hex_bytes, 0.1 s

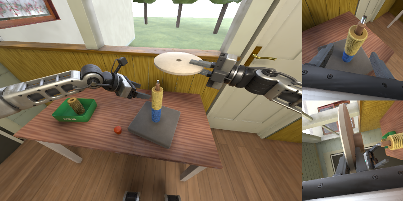R 159 174 373, -84 0 55, 0 100 0, 14. L -40 295 364, 71 59 39, 50 -3 -87, 85. Base. Head 3 44. Camera 601, 0 70 71, 100 0 0

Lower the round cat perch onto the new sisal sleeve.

7788868E87FE774802FFF7837D57B382F75879B393800800800800800
